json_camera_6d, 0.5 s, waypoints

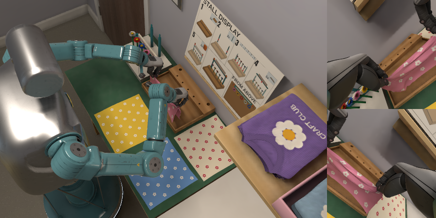R 64 -24 1457, -1 51 86, 85 -45 28, 0, tips 14 45 122, 21 51 124, 4 54 125. L -39 -165 1543, -1 51 86, -85 45 -28, 0, tips 15 -35 124, 22 -48 125, 4 -45 125. Base. Camera 1399, 2 -51 -86
{"right": {"position": [0.064, -0.024, 1.457], "rotation": [-0.526, -0.733, 0.430, 0.850, -0.447, 0.278], "gripper": 0.000, "thumb": [0.014, 0.045, 0.122], "index": [0.021, 0.051, 0.124], "middle": [0.004, 0.054, 0.125]}, "left": {"position": [-0.039, -0.165, 1.543], "rotation": [0.526, 0.737, -0.424, -0.850, 0.448, -0.276], "gripper": 0.000, "thumb": [0.015, -0.035, 0.124], "index": [0.022, -0.048, 0.125], "middle": [0.004, -0.045, 0.125]}, "base": [0.000, 0.000, 0.000]}

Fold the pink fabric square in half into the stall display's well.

{"right": {"position": [0.044, -0.014, 1.450], "rotation": [-0.526, -0.737, 0.424, 0.850, -0.444, 0.283], "gripper": 0.000, "thumb": [0.019, 0.072, 0.107], "index": [0.019, 0.033, 0.114], "middle": [0.005, 0.042, 0.119]}, "left": {"position": [-0.059, -0.156, 1.532], "rotation": [0.533, 0.733, -0.422, -0.846, 0.448, -0.289], "gripper": 0.000, "thumb": [0.020, -0.070, 0.107], "index": [0.018, -0.025, 0.112], "middle": [0.005, -0.035, 0.119]}, "base": [0.000, 0.000, 0.000]}
